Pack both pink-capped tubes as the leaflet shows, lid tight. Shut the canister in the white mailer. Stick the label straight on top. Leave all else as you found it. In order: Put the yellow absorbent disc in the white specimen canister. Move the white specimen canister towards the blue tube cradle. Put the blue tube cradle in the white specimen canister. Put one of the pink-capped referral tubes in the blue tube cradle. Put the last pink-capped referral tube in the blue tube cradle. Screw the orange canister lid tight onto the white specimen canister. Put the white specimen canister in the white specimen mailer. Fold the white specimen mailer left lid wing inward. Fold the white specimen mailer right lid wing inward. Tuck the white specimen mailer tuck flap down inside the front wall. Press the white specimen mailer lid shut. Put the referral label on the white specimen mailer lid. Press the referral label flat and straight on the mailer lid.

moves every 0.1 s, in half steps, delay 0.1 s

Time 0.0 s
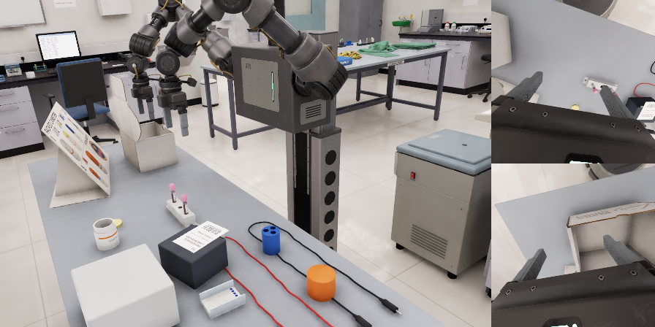C522 R386609649500600500556500417110e418502688 L437596547500600500556500417110e491495524

hold
R500496500 L500496500
R500488500e500490500 L500490500e500490500
R500478500e500478500 L502478500e500478500
R500466500e498466498 L502468500e500466498
R502458500e500458500 L502458500e500458500
R502448500e502452502 L500448500e502452502
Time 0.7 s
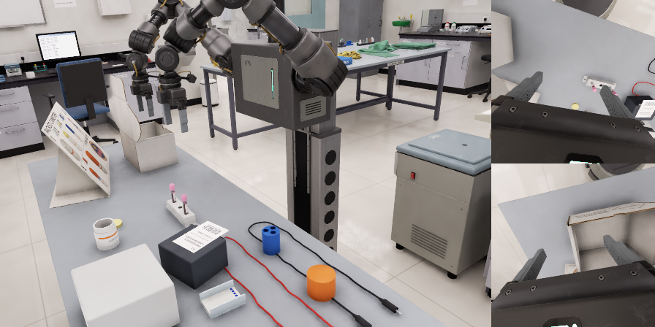C522 R386604649500600500556500417110e419496688 L437591547500600500556500417110e491489524

R502444500e504450501 L500442500e504450501
R500448500e502452500 L500448500e502452500
R500450500e502452500 L500450500e502452500
R500458500e498456498 L500458500e500456500
R500456500e500454500 L500456500e500454500
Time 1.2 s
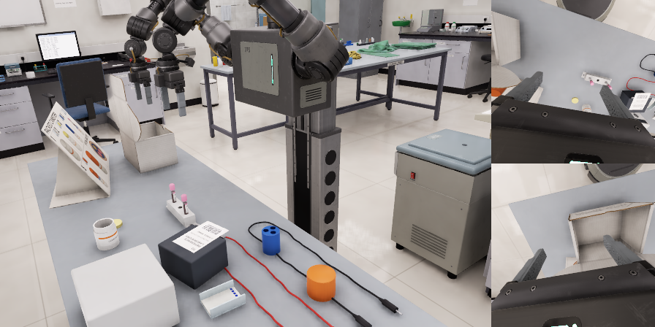C522 R386591649500600500556500417110e420484689 L437578547500600500556500417110e492477524

R500454500e500454500 L500456500e500454500
R500452500e500454500 L500452500e500454500
R502456500e498456498 L502456500e500456500
R502456498e500456500 L502456500e500454500
R500454498e500454500 L500454498e500454500
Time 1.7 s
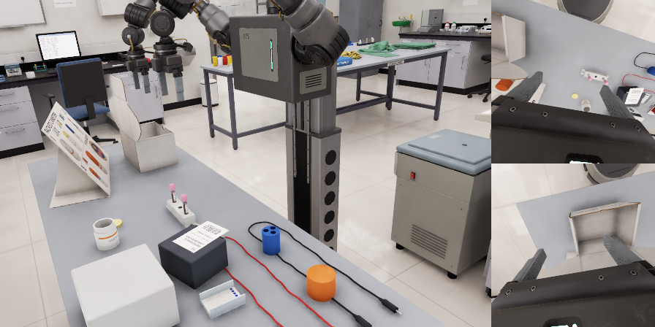C522 R386580649500600500556500417110e419472689 L437567547500600500556500417110e492465524

R500452500e500454500 L500452500e500454500
R500454500e500454500 L500454500e500454500
R502456500e500456500 L502456500e500456500
R500458500e500456500 L500458500e500456500
R500456500e500456500 L500456500e500456500
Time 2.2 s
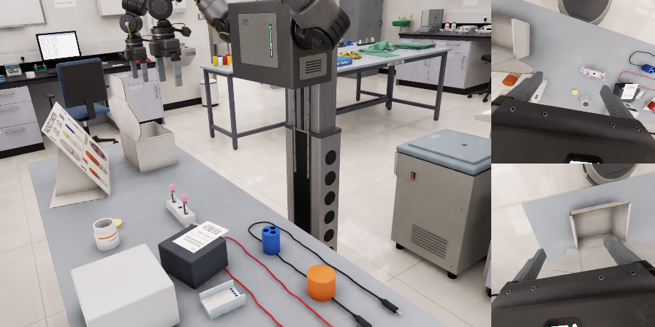C522 R386569649500600500556500417110e419461689 L437556547500600500556500417110e492454524

R500456500e500456500 L500458500e498456500
R502456500e500456500 L500456500e500456498
R502456500e500456500 L502456500e500456498
R500460500e496458499 L500460500e498458498
R500470500e494464499 L502470500e494464499
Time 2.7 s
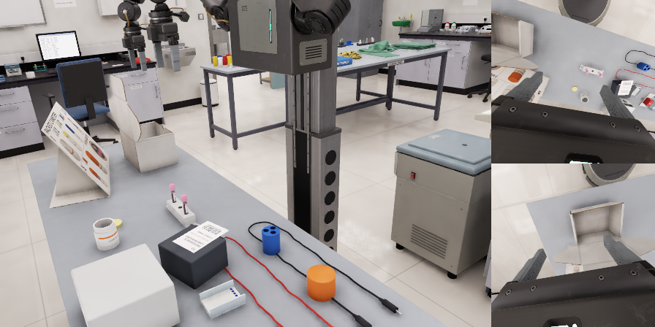C522 R386558649500600500556500417110e419450688 L437545547500600500556500417110e492443524

R500482500e494478499 L500482500e496476499
hold
hold
hold
hold
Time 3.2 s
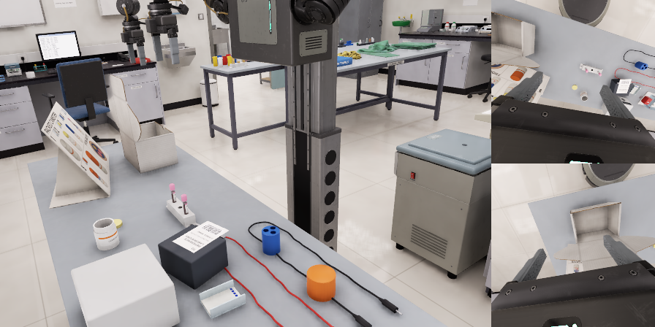C522 R386555649500600500556500417110e418447688 L437542547500600500556500417110e491440524

hold
hold
E512501
E537502
E572504
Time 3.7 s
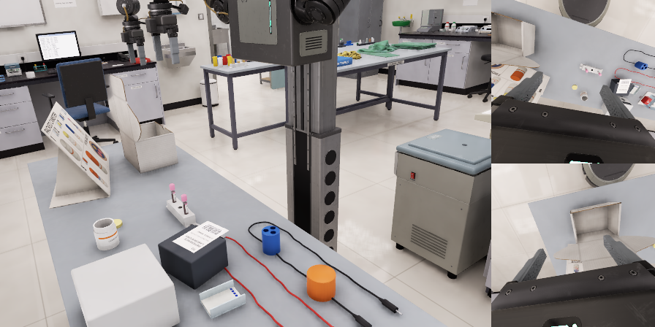C522 R386554649500600500556500417110e418447688 L437542547500600500556500417110e491440524

E603506
E624508
E627508
E612507
E580505
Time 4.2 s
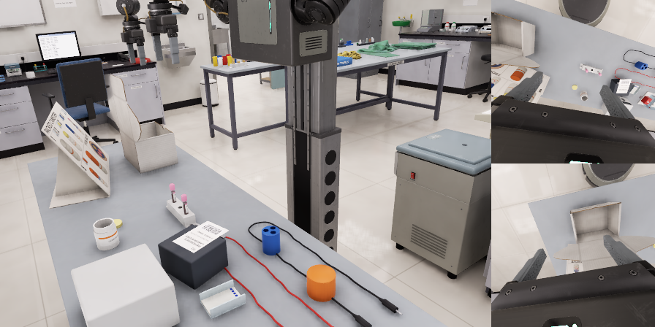C522 R386554649500600500556500417110e418447688 L437541547500600500556500417110e491440524

hold
hold
hold
hold
hold
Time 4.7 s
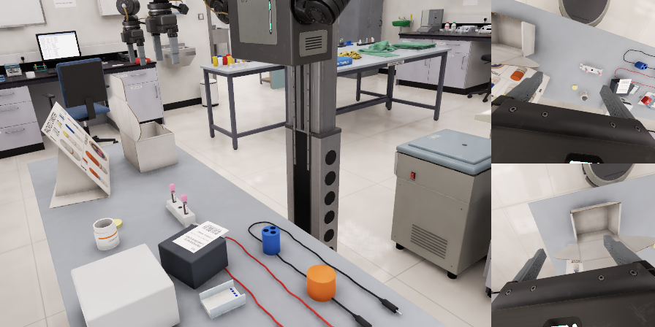C522 R386554649500600500556500417110e418447688 L437541547500600500556500417110e491440524

hold
hold
R511496490483486497500 L523530467500466500500
R522494481465472495500 L544560433500432500500
R528492478455464496500 L558576416500414500500
R529490476454462497500 L559576414500414500500e508554389
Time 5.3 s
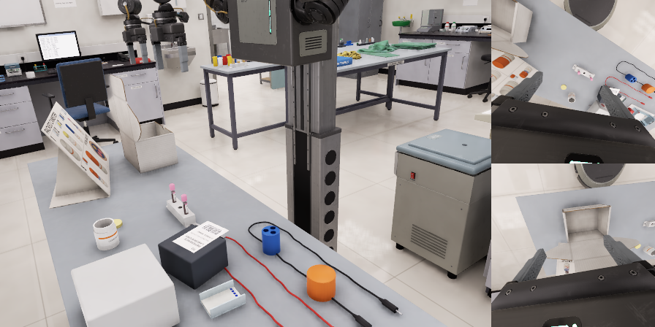C522 R389553646504598482568484428110e422453701 L443551537500600500582500443110e491444512

R528490478455464500500 L559576414500414500500e511572377
R527490477456466503500 L556576415500414500500e517580379
R529490473455466505500 L554576414500412500500e526582387
R532492471454468506500 L557578413498412499500e532580400
R533496466451470510500e526574556 L558576416498414499500e542586403
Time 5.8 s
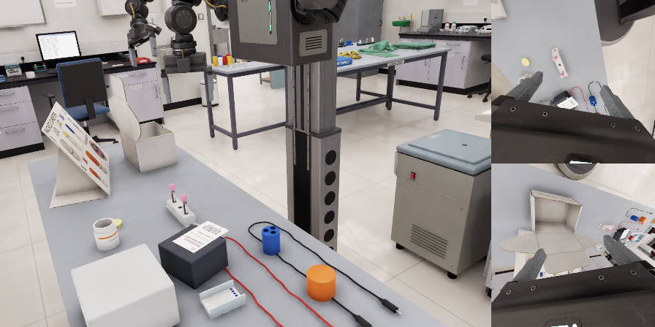C522 R396551640512584447586464463110e430471722 L458570515500600501599500515110e497464483

R533498462452470512500 L557574417498414499500e546588411
R535504456451472514500 L557574417500414500500e559592414
R535510451455474515500 L556576415500414500500e564590424
R537520448469474511500 L557578413500414500500e571590431
R538528446487472509500 L554574418497418501500e576584439
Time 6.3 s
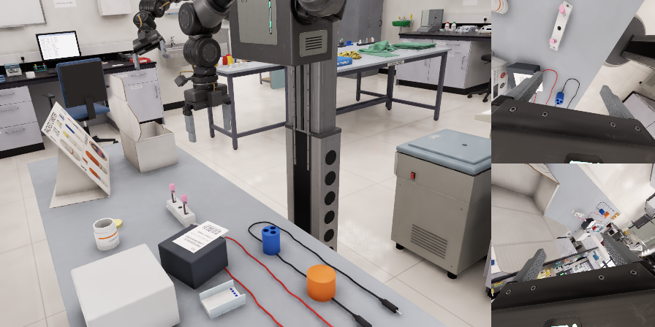C522 R405553629520561423594467499110e431486729 L472589494500600501562499579110e512486462

R542538441499468506500 L547564428498428499500
R541544438503468507500 L539552442500440500500
R540548436504468505500e440710438 L523534463500460500500
R540548433502468504500e435682407 L516522479499476502500
R536540431502466504500e437624397 L505508492
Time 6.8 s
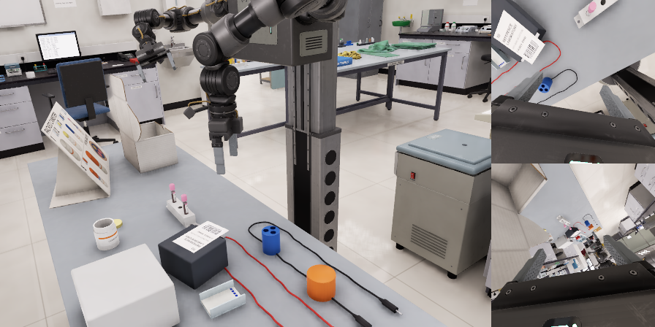C522 R415563613537562431593472525110e417527717 L480601481500600500520500598110e524498455

R536536431504468505500e440578396 L503502495500498500500
R530528434510470518500e438532400 L501500498
R522524438516472531500e434502398
R513516445519474541500e433478392
R509508449520474543500e434458383
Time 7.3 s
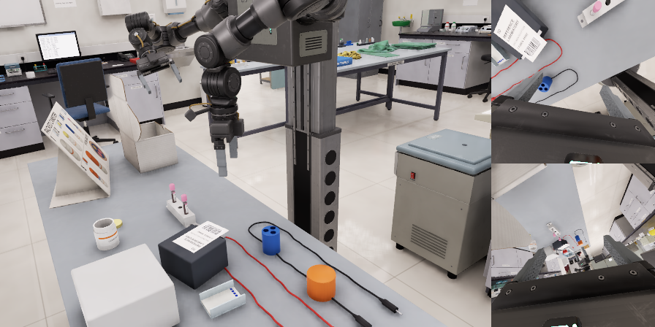C522 R422571597541575448587484546110e401535691 L481602481500600500519500598110e525498455

R503498450522472544500e436436372
R499492452524470544500e441404368 L500500500
R496484457527468540500e453378369
R493482462528468539500e468368371
R492480467530468535500e488366369
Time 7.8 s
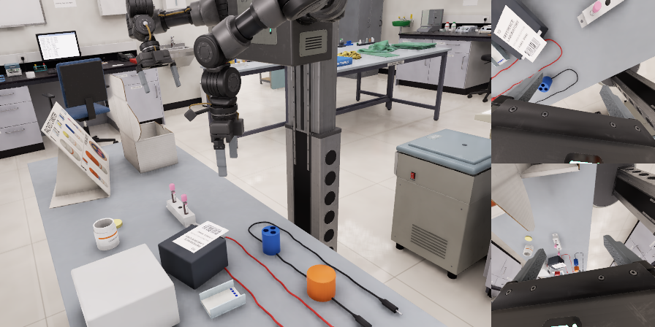C522 R421569585520595475574502567110e388511659 L481602481500600500519500598110e524498455

R493480470531468534500e506372367
R494482472527472529500e519390384
R495486478522478521500e525416407
R497490486516486512500e519448439
R497492493509490508500e514466462
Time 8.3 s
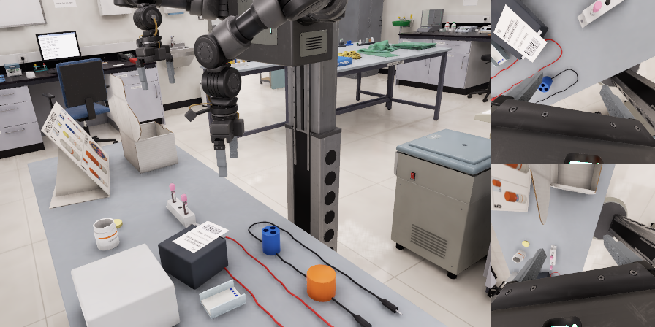C522 R420565579502600498557501582110e392487633 L481602480500600500519500598110e524498455

R498498499e508484484
hold
hold
R500500500500500500500
hold
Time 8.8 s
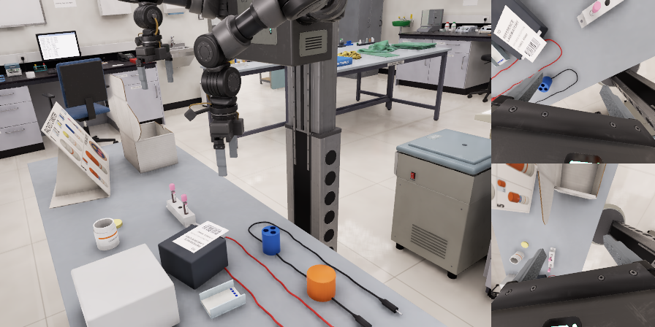C522 R420565579500600500555500583110e392485631 L481602481500600500519500598110e524498455

B501500503
B504500513
B509500528
R500500496 L502502497500498500500 B514501544
R501500491 B517501555
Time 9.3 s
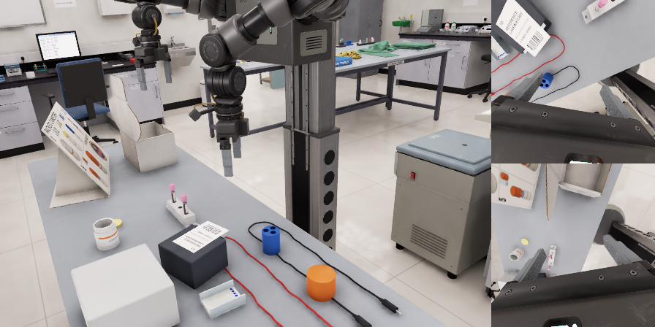C522 R419565570500600499549501587110e389485620 L487601476500600500512500599110e532498452

B520501565
L502500497 B523502572
R503498500 B525502578
B525502578
R501500499 B524502575
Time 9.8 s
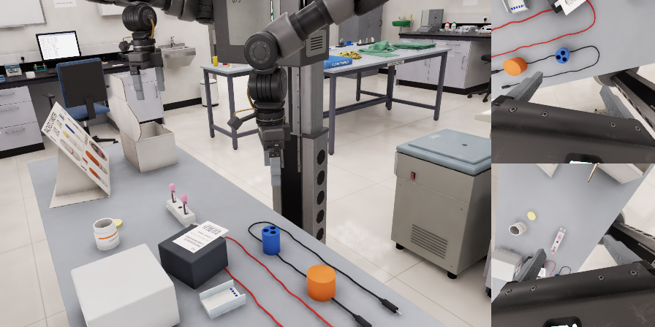C522 R424565533500600500526500597110e382485574 L514601460500600500486500599110e564498450

B522502569
B520501562
B517501552
R499498505 B512501540
L497498504 B507500525
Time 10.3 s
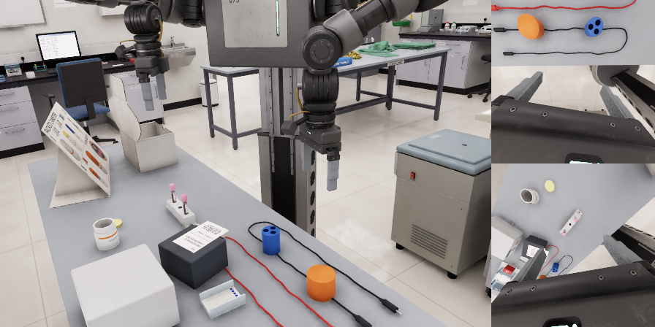C522 R435565506500600500505500600110e385485538 L537602453500600500466500594110e588498453

L497498504
R496500506 L496498504
hold
hold
hold
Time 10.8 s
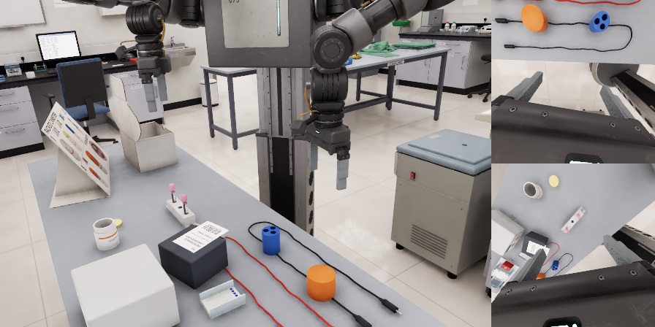C522 R435565505500600500504500600110e385485535 L539601453500600500464500593110e590498454

hold
hold
hold
hold
R475540495500498500460e492506506
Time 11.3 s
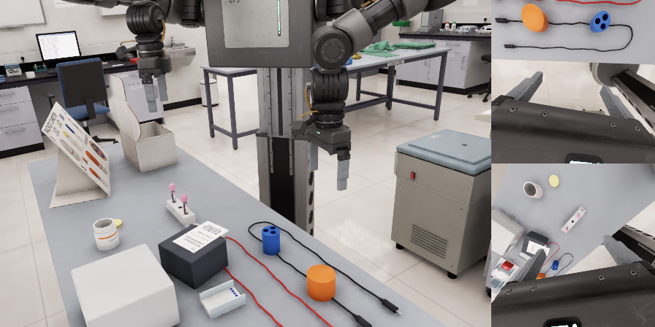C522 R436565505500600500504500600110e385485535 L539602453500600500464500593110e590498454

R453578486500496500500e482514513
R435604481500496500500e472544516
R432602480500496500500
R434602484500496500500
R436602483498494501500
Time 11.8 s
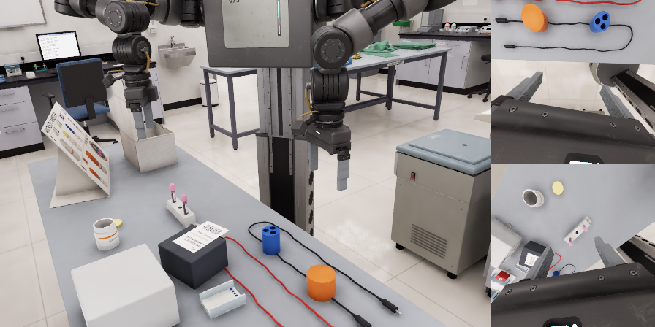C522 R422587500500600501500499600070e380496538 L539602453500600500464500593110e590498454

R437600482498494501500
R437600482498496501500
R437600482498496501500
R437602482498496501500e501558502
R435602481498494501500
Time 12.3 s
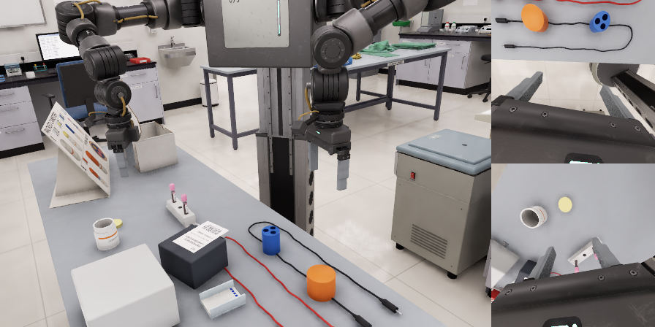C522 R406613496500600500496500600070e378513540 L539602453500600500464500593110e590498454

R437598482
R445586485500496500500
R458570487500496500500
R471548490
R484528495
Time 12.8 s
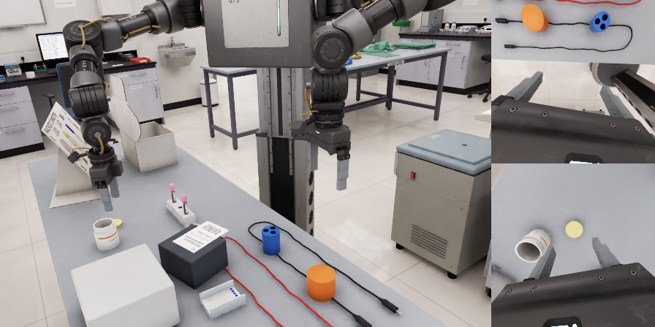C522 R394633492500600501492499600070e381525539 L539602453500600500464500593110e590498454

R492510497
hold
R498500501
hold
hold
R497528508
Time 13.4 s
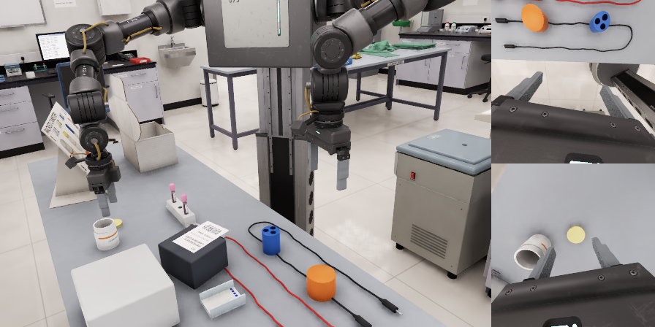C522 R393634492500600500492500600070e381526539 L539602453500600500464500593110e590498454

R495556513
R495572513
R497562504
R500540500
R502514499
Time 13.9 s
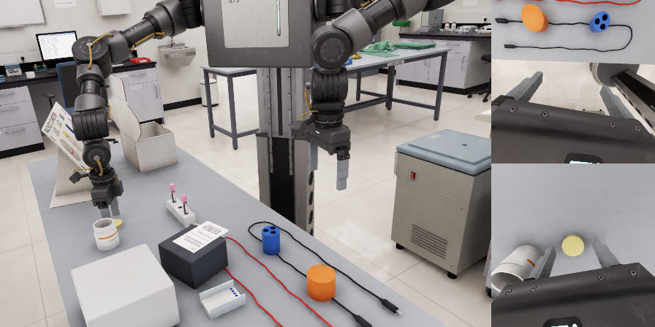C522 R392648494500600501492500600070e385536538 L539602453500600500464500593110e590498454

hold
hold
hold
R500500500500500500469
hold
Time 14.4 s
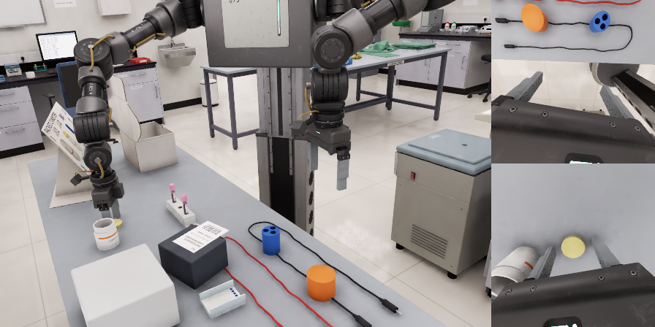C522 R392648494500600500492500600070e385536538 L539602453500600500464500593110e590498454

hold
R500498500
hold
hold
R500482500
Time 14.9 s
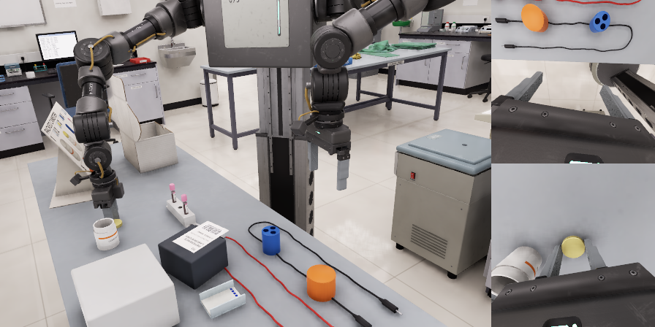C522 R392648494500600500492500600043e385536538 L539602453500600500464500593110e590498454

R504450498e480458505
R509418491e475436503
R519400484500500500500e482430495
R525398461e501434479
R525400429
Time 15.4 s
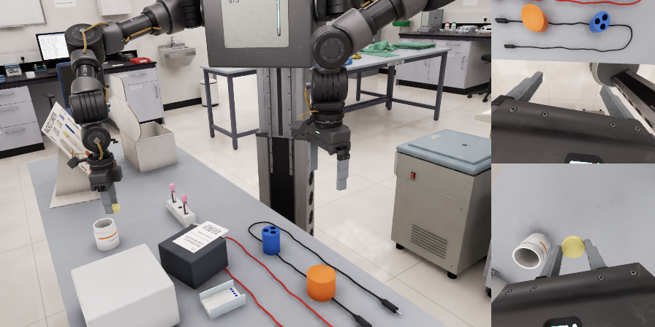C522 R395629490500600499492501600043e381523538 L539601453500600500464500593110e590498454

R528424408
R532454402
R531490422
R523518455
R512528483
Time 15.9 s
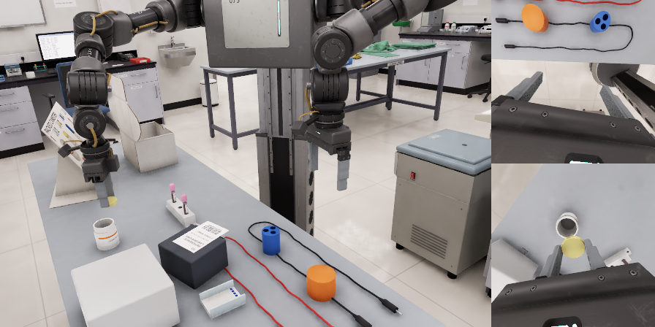C522 R402620470500600500492500600043e396519524 L539602453500600500464500593110e590499454

R505524497
R500512500
hold
R502502499
hold
